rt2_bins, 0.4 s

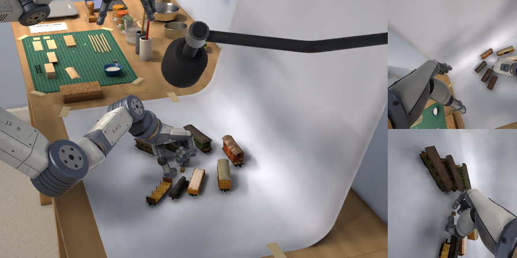R 551 -23 -1, 27 -34 -90, 77 64 -1, 9, tips 18 30 106, 18 65 107, 6 44 74, -10 40 66, -22 39 60. L 480 174 311, 0 0 -100, -100 0 0, 96, tips 15 12 123, 21 -106 124, 4 -106 125, -13 -107 122, -28 -104 102. Camera 177 -1209 821, 28 82 -49, 95 -31 1

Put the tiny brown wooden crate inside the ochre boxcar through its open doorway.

0 132 126 125 128 128 128 230 128 128 128 128 128 128 128 128 128 128 128 128 128 128 128 128 128 128 128 128 128 0 128 128 128 128 128 128 128 128 128 128 128 128 128 128 128
